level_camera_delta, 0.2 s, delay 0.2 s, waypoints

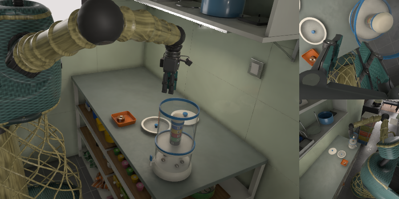R 121 506 1082, 0 100 -1, -31 -1 -95, 38. Base. Camera 884, 3 47 88, 100 -7 0

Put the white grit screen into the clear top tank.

R495520551502500500500 B500500501
